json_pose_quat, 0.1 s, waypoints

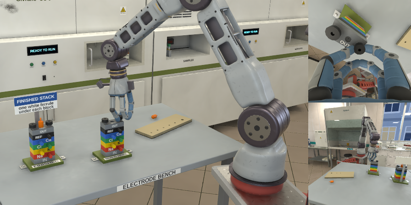R 635 -377 154, -12 7 -99, -55 -83 1, 16, tips 17 -15 145, 18 16 145, -18 4 141, -18 -4 142. Base. Camera 900 1036 699, -24 -91 -32, -97 25 3
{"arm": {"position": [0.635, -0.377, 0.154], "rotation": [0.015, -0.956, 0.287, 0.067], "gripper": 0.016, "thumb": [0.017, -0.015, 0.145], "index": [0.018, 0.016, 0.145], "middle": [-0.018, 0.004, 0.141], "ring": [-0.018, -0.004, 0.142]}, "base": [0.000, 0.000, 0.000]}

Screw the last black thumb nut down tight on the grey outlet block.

{"arm": {"position": [0.647, -0.370, 0.154], "rotation": [0.039, -0.780, 0.622, 0.055], "gripper": 0.001, "thumb": [0.019, 0.022, 0.120], "index": [0.018, -0.035, 0.105], "middle": [-0.018, -0.035, 0.108], "ring": [-0.018, 0.035, 0.108]}, "base": [0.000, 0.000, -0.001]}
